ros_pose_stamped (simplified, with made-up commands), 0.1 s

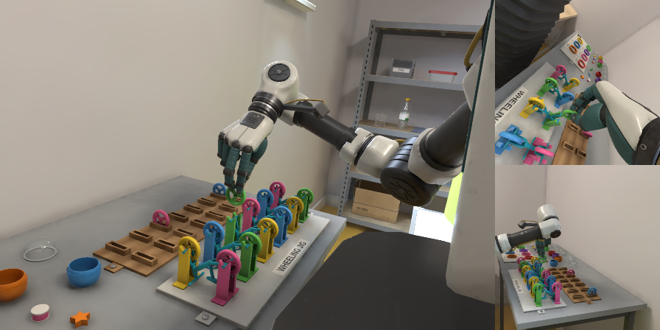R 429 -290 138, 14 8 -99, -8 99 7, 2, tips 14 38 124, 23 55 126, 6 56 125, -10 43 56, -22 42 51. Base. Camera 87 286 359, 48 -84 -26, -85 -51 10
pose: {position: {x: 0.4287, y: -0.2899, z: 0.1382}, orientation: {x: -0.038, y: 0.996, z: 0.035, w: 0.073}}
gripper: {position: 0.0019}
thumb: {thumb_x: 0.0143, thumb_y: 0.0382, thumb_z: 0.1241}
index: {index_x: 0.0232, index_y: 0.0546, index_z: 0.1261}
middle: {middle_x: 0.0060, middle_y: 0.0556, middle_z: 0.1249}
ring: {ring_x: -0.0099, ring_y: 0.0432, ring_z: 0.0556}
little: {little_x: -0.0216, little_y: 0.0418, little_z: 0.0509}
base: {forward: 0.0000, left: 0.0000, turn_left: 0.000}

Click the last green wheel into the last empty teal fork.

pose: {position: {x: 0.4275, y: -0.2891, z: 0.1158}, orientation: {x: -0.032, y: 0.996, z: 0.053, w: 0.064}}
gripper: {position: 0.0000}
thumb: {thumb_x: 0.0168, thumb_y: 0.0597, thumb_z: 0.1151}
index: {index_x: 0.0211, index_y: 0.0416, index_z: 0.1201}
middle: {middle_x: 0.0059, middle_y: 0.0456, middle_z: 0.1199}
ring: {ring_x: -0.0101, ring_y: 0.0435, ring_z: 0.0554}
little: {little_x: -0.0212, little_y: 0.0418, little_z: 0.0509}
base: {forward: -0.0001, left: 0.0001, turn_left: 0.000}
